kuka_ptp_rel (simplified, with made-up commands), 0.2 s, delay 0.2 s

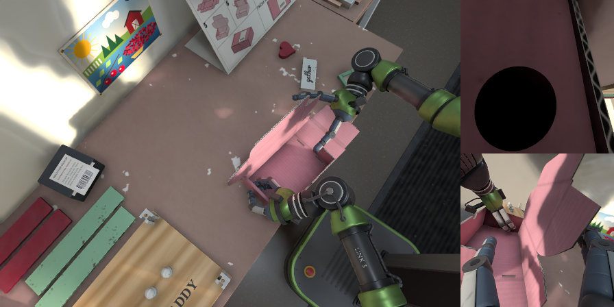R joints 21 6 64 63 -112 -57, 490 -129 109, 42 90 7, 77 -40 49, 126, tips 0 -76 145, 12 74 147, -12 73 147. L joints -39 -8 87 -62 -84 -26, 504 101 26, 72 3 -70, 1 100 6, 6, tips 0 4 145, 12 -20 145, -12 -19 146. Torso joints 692. Base. Camera 440 242 826, 22 -23 -95, -80 -61 -3

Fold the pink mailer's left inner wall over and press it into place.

R: PTP_REL {A1 -0.01, A2 0.24, A3 -0.30, A4 -0.10, A5 -0.71, A6 0.50}
L: PTP_REL {A1 0.04, A2 0.12, A3 -0.23, A4 -0.01, A5 0.08, A6 0.07}
L: GRIP(4.7)
L: SET_thumb({thumb_x 0.0, thumb_y 3.1, thumb_z 1.3})
L: SET_index({index_x 0.0, index_y -2.8, index_z 0.7})
L: SET_middle({middle_x 0.0, middle_y -1.0, middle_z 0.3})
